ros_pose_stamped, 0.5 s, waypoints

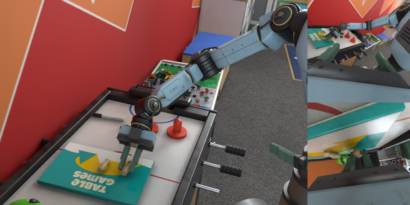R 559 -226 746, 59 60 -55, -71 70 0, 22. L 298 103 999, -5 -97 -25, -99 2 11, 110. Camera 862 499 1416, -40 -77 -49, -90 43 6
right_pose: {position: {x: 0.5595, y: -0.2256, z: 0.7458}, orientation: {x: -0.341, y: 0.810, z: 0.184, w: 0.439}}
right_gripper: {position: 0.0225}
left_pose: {position: {x: 0.2976, y: 0.1034, z: 0.9995}, orientation: {x: 0.578, y: -0.539, z: 0.395, w: 0.468}}
left_gripper: {position: 0.1100}

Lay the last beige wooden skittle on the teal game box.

right_pose: {position: {x: 0.5592, y: -0.2253, z: 0.7357}, orientation: {x: -0.341, y: 0.811, z: 0.185, w: 0.439}}
right_gripper: {position: 0.0197}
left_pose: {position: {x: 0.2976, y: 0.1032, z: 0.9998}, orientation: {x: 0.578, y: -0.539, z: 0.395, w: 0.468}}
